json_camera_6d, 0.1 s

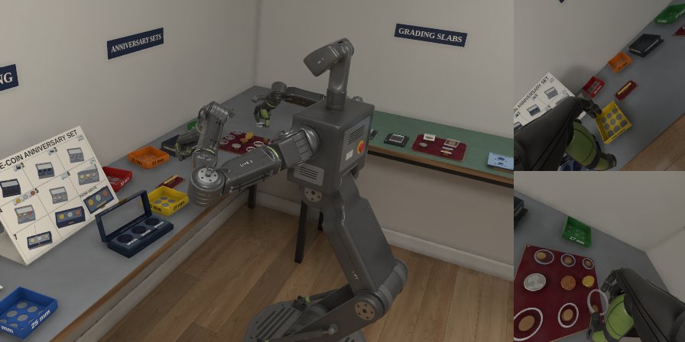R 20 -207 2301, -4 88 47, -49 -43 76, 25, tips 17 19 107, 17 73 108, 6 45 63, -10 42 56, -22 41 51. L -215 -36 1700, -6 89 44, 82 29 -49, 77, tips 15 -1 125, 24 -93 125, 6 -93 126, -10 -40 66, -22 -39 60. Base. Camera 944, 6 -89 -45
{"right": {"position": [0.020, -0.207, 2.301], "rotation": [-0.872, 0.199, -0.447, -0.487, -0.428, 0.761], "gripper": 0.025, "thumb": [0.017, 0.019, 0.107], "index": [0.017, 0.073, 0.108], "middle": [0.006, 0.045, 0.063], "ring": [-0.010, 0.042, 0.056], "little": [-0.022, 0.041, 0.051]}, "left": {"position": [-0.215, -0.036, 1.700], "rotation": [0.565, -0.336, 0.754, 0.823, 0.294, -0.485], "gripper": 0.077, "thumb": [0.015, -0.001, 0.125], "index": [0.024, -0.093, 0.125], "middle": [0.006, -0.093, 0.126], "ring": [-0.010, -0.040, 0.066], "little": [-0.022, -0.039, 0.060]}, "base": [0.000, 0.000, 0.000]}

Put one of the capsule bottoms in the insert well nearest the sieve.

{"right": {"position": [0.007, -0.214, 2.271], "rotation": [-0.926, 0.163, -0.342, -0.378, -0.445, 0.812], "gripper": 0.009, "thumb": [0.017, 0.023, 0.106], "index": [0.017, 0.067, 0.106], "middle": [0.006, 0.045, 0.063], "ring": [-0.010, 0.044, 0.056], "little": [-0.022, 0.042, 0.051]}, "left": {"position": [-0.215, -0.036, 1.699], "rotation": [0.565, -0.336, 0.754, 0.823, 0.294, -0.486], "gripper": 0.076, "thumb": [0.015, -0.001, 0.125], "index": [0.024, -0.092, 0.125], "middle": [0.006, -0.093, 0.126], "ring": [-0.010, -0.040, 0.066], "little": [-0.022, -0.039, 0.059]}, "base": [0.000, 0.000, 0.000]}
